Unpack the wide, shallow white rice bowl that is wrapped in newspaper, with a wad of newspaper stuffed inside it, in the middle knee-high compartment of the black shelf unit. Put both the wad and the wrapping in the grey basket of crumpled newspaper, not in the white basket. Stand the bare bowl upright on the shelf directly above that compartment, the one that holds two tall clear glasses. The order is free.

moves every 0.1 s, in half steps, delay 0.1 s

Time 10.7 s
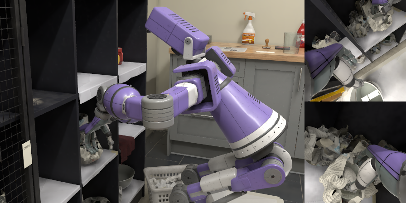C516 R424667634486599504405485529066t515506624i521588625m504587625r488588622e514628672 L457636560530595489588469465055t515488624i521418625m504418625r488417622e508577495

R500538500t500508500i500493500m500493500r500493500
R500522500t500512500i500488500m500488500r500488500
R500510500t500512500i500488500m500488500r500488500
Rt500504500i500498500m500499500r500495500
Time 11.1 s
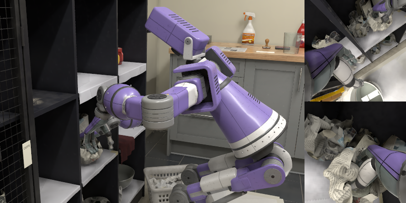C516 R424675634486599504405485529049t515515624i521579625m504579625r488579622e515629671 L457636560530595490588469465055t515488624i521418625m504418625r488417622e508577495

Rt501516498i500492499m500496499r500495500
Rt502528493i500485497m500493498r500496500
Rt503531490i500481496m500489497
Rt502524491i500484496m500489498r500494500
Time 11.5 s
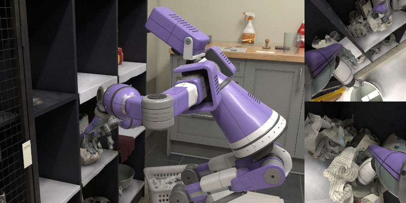C516 R424675634486599504405485529028t516529623i521570625m504573625r488573622e515629671 L457636560530595490588469465055t515488624i521418625m504418625r488417622e508577495

Rt501513495i499489497m500490498r500492500
Rt500507498i499492498m500492499r500492500
Rt500508498i499490498m500494500r500494500
Rt501509497i500488497m500496500r500495500
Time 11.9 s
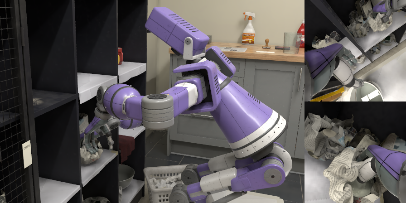C516 R424675634486599504405485529000t517548617i520560623m504560622r488565622e515629671 L457636560530595490588469465055t515488624i521418625m504418625r488417622e508577495

Rt501510496i500487496m500495500r500495500
Rt501512495i500485495m500495499r500495500
Rt501513494m500495499r500496500
R501498497i500484494m500496499r500497500
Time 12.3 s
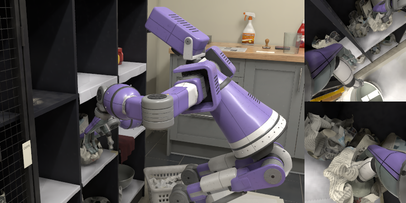C516 R424675634486599504405485529000t517549618i520559624m504556623r488559622e515629671 L457636560530595490588469465055t515488624i521418625m504418625r488417622e508577495

Rt501514493i499483494m500496499r500497500
Rt501515493m501496499
Ri499482493r500498500
Rt502516492i500482493m501496499r500498500
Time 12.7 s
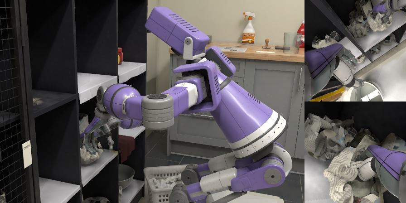C516 R424675634486599504405485529000t517549619i520559625m504553622r488555622e515629671 L457636560530595490588469465055t515488624i521418625m504418625r488417622e508577495

R500494500t502517492i500481493r500498500
R503468501500500504500m500495498
R504442503503500510500i499481492m500495498r500498500
R506430503504500511500t501518491i498480492m500494498
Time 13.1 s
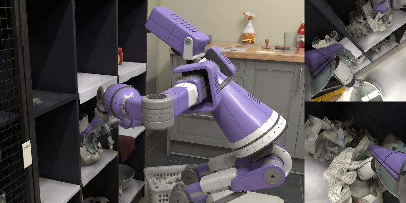C516 R424672633485599504406484529000t518549620i522559626m505553623r488553622e515629672 L457636560530595490588469465055t515488624i521418625m504418625r488417622e508577495

R505428502504500511500e497488520
R510432501504500511500t500519490r500499500e497488520
R519434494504500511500i499479491r500499500e500492516
R545442482m500495497e505504513
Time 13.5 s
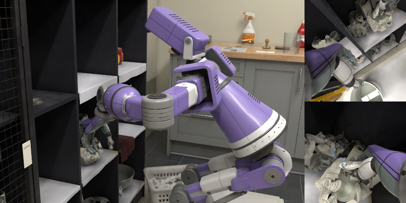C516 R425658634476597507407475528000t517549620i520559626m505551623r488551622e515627676 L457636560530595490588469465055t515488624i521418625m504418625r488417622e508577495

R569448471e508510507
R585456464500500500500r500499500e512514500
R579464465e510512494
R551480476e505506493
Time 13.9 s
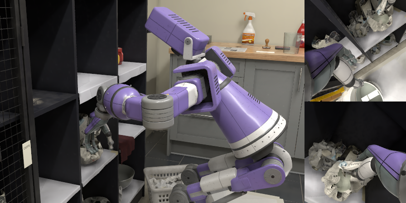C516 R440645628472596508408471528000t519549620i524558626m504550623r488550622e517629677 L457636560530595490588469465055t515488624i521418625m504418625r488417622e508577495

hold
R502502499
hold
R509504504
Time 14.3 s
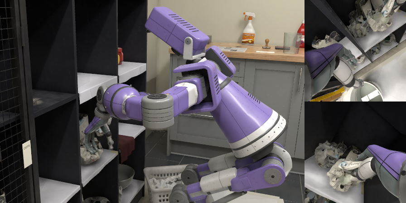C516 R444644626473596508408472528000t519549620i524558626m504550623r488550622e517630677 L457636560530595490588469465055t515488624i521418625m504418625r488417622e508577495

R537520525501506497500
R567538547500510496500
R583546559500510496500
R583546559500510496500e569526558
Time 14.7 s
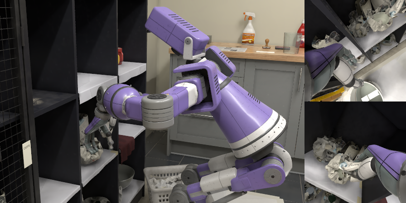C516 R451648631475596509409473531000t519549620i524558626m504550623r488550622e522633681 L457636560530595490588469465055t515488624i521418625m504418625r488417622e508577495

R583546559500510496500e571518557
R581548560500510496500e574514555
R581550563502512495500e578512553
R577554565501512493500e582506553
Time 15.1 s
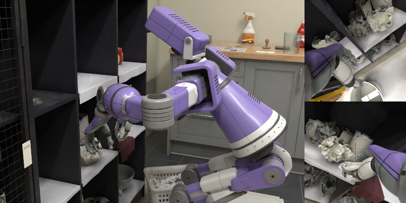C516 R469657643478597510411476537000t519549620i524558626m504550623r488550622e538638693 L457636560530595490588469465055t515488624i521418625m504418625r488417622e508577495

R574556567501512493500e583498550
R571558566500514491500e582490548
R567562568500514491500e578484546
R563562568498514492500e574480543 L499502507501500502500t500497500i500503500m500503500r500503500
